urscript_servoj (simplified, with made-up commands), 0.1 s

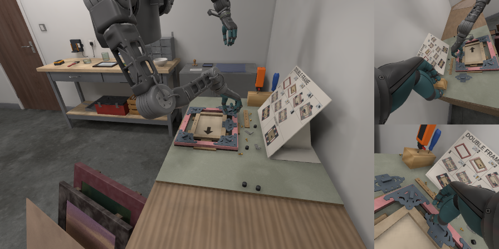R joints 23 17 -68 99 -3 -67 55, 418 54 923, 2 2 -100, 95 32 2, 25, tips 15 27 124, 24 67 125, 6 67 125, -10 40 66. L joints -11 145 -33 122 28 35 60, 379 400 1196, 1 0 -100, -58 82 0, 25, tips 15 -27 124, 23 -66 126, 6 -67 126, -10 -40 66. Torso joints 548. Base. Camera 399 -859 1392, -19 83 -52, 98 20 -5
right: servoj([0.3973, 0.2995, -1.1932, 1.7307, -0.0450, -1.1744, 0.9572])
right: rq_move(188)
right: set_thumb([0.015, 0.027, 0.124])
right: set_index([0.024, 0.067, 0.125])
right: set_middle([0.006, 0.067, 0.125])
right: set_ring([-0.010, 0.040, 0.066])
left: servoj([-0.1990, 2.5330, -0.5705, 2.1337, 0.4884, 0.6081, 1.0394])
left: rq_move(189)
left: set_thumb([0.015, -0.027, 0.124])
left: set_index([0.023, -0.066, 0.126])
left: set_middle([0.006, -0.067, 0.126])
left: set_ring([-0.010, -0.040, 0.066])
set_torso([0.548])
set_base([0.000, 0.000, 0.0000])

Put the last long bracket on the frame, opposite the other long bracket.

right: servoj([0.4494, 0.2798, -1.2283, 1.6946, 0.0520, -1.0959, 0.8246])
right: set_middle([0.007, 0.068, 0.125])
right: set_ring([-0.010, 0.040, 0.065])
left: rq_move(188)
left: set_thumb([0.015, -0.027, 0.125])
left: set_index([0.023, -0.067, 0.126])
set_base([0.000, 0.000, -0.0002])
